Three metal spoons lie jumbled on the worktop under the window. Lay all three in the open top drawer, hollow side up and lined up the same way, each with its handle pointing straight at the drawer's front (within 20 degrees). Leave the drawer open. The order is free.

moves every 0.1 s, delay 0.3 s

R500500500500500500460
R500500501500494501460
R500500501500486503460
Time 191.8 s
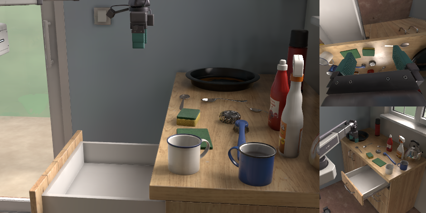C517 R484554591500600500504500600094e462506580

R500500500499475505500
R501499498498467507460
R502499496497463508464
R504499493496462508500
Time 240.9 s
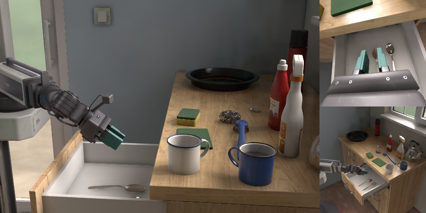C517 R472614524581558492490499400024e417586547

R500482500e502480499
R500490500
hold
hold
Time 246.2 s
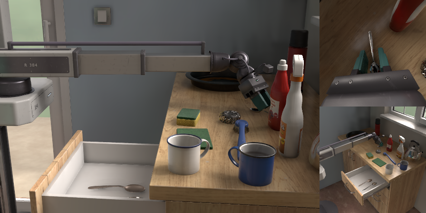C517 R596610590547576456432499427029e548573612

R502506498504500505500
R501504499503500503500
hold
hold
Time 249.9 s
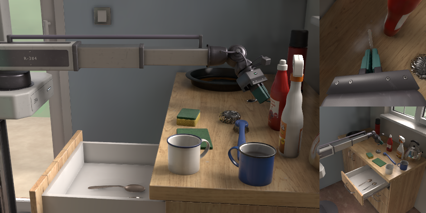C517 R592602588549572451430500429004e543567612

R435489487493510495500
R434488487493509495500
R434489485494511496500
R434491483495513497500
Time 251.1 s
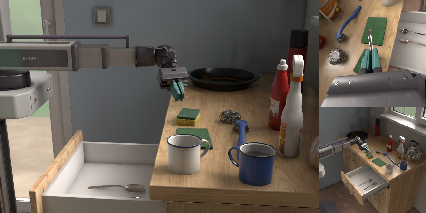C517 R514594567522556420404500474004e479567607

R448513483510530500500
R454513486510530498500
R460513490510530497500
R465513493510529496500
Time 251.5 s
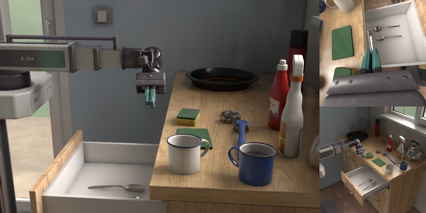C517 R490598557492563423401501512004e469567598

R470513495510529495500
R474512496509530494500
R478512497508530493500
R483511497508529492500
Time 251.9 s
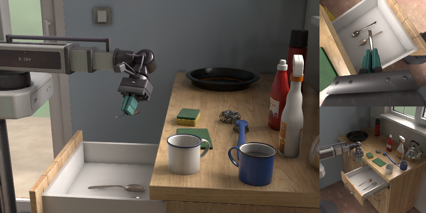C517 R473602553467574441413501549004e465567587

R489511497507528490500
R495511497507527489500
R505513498507525486500
R512513497507524483500
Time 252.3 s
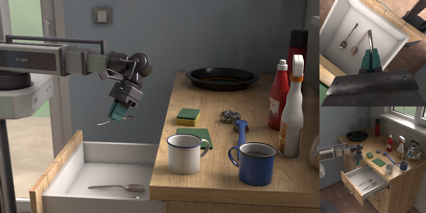C517 R463607551456583466440501580004e461567576

R507509492504525486500
R498504486501527492500
R493501485500525497500
R494501487500519500500
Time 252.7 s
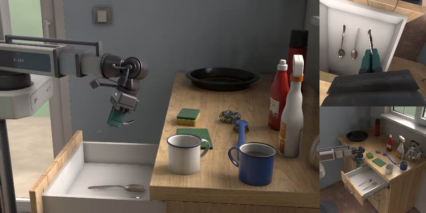C517 R464612550464593489472500596004e459567566

R496500493500511501500
R498500497
hold
hold
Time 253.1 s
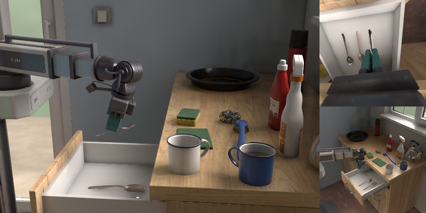C517 R463613545469595501506500600004e456567557

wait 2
R500503500
R500509500e499509500
R500517500e499517500
R500524500e499522500
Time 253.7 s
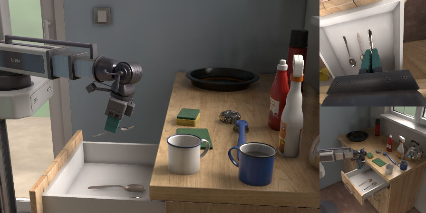C517 R462613544469595503509500600004e456567556

R500529500e497524500
R500531500e497525500
R500530500e498524500
R500531500e498524500
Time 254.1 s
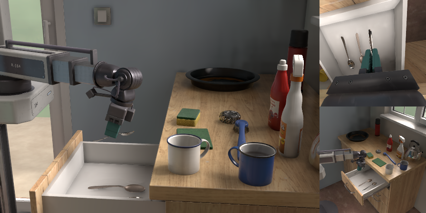C517 R462619544469595502509500600004e456572556

R500529500e499524500
R500530500e499524500
R500530500e499524500
R500530500e499524500
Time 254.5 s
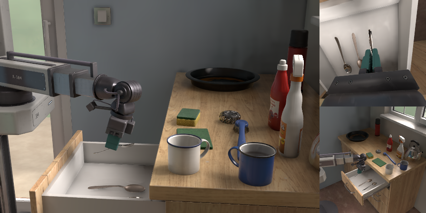C517 R462629544470595502509500600004e456583556

R500529500e499523500
R500529500e499524500
R500527500e500524500
R500521500e502521500
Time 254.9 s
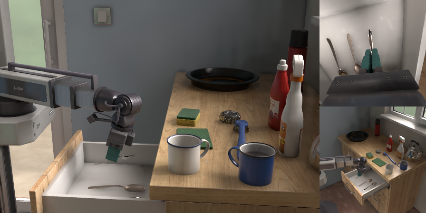C517 R462639544470595502509500600004e456593556

R500512500e501513500
hold
R500500500500500499500
hold
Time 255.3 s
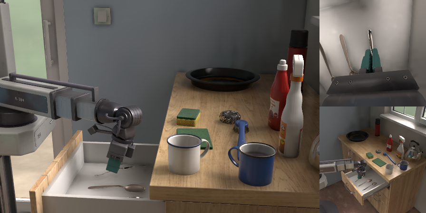C517 R462649544469595502509500600005e456602556

hold
R500500500500500500520
hold
hold
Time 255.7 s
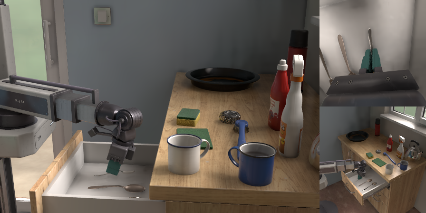C517 R462650544469595502509500600005e456603556

hold
hold
hold
hold
hold
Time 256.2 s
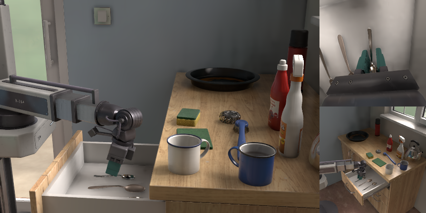C517 R462650544469595502509500600024e456603556

hold
R500496500e500496500
R500490500e500490500
R500482500e500482500
R500476500e501478500
R500471500e503476500
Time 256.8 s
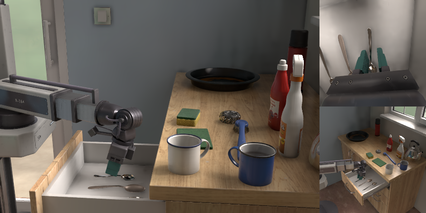C517 R462649544469595502509500600025e456603556

R500469500e503476500
R500470500e502476500
R500469500e502476500
R500471500e501476500
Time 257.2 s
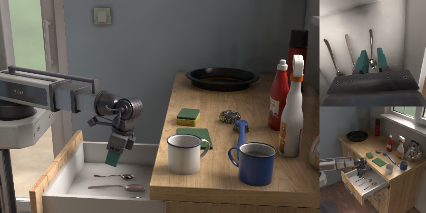C517 R462640544468595503509500600025e456595556

R500470500e501476500
R500470500e501476500
R500471500e501476500
R500471500e500476500
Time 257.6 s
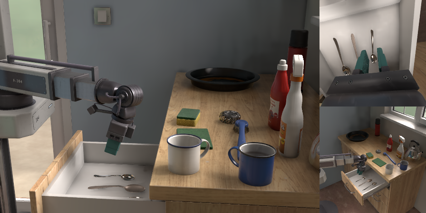C517 R462631544468595503509500600025e457585556

R500470500e501476500
R500473500e500476500
R500477500e498477500
R500485500e498485500
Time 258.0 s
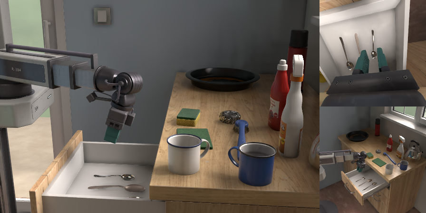C517 R462620544468595503509500600025e456575556

hold
hold
hold
hold
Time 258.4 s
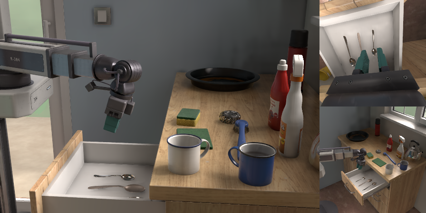C517 R462612544469595503509500600025e456566556

hold
hold
hold
hold
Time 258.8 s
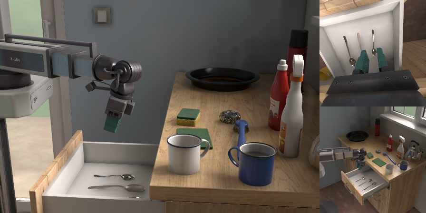C517 R462612544469595502509500600025e456566556

hold
hold
hold
hold
